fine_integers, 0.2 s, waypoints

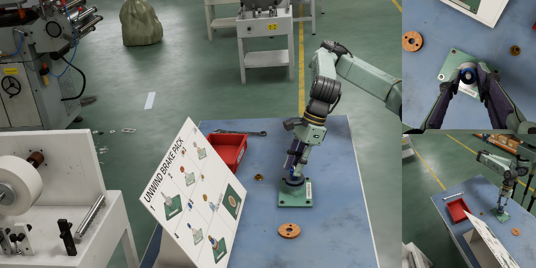R 596 216 92, 35 20 -91, 50 -86 0, 30. Base. Camera 452 1423 830, 29 -85 -44, -96 -26 -13
59581,21555,9193,-28683,-7772,-6116,2958,0,0,0

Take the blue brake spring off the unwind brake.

59580,21556,9206,-28683,-7773,-6106,2058,-4,8,0
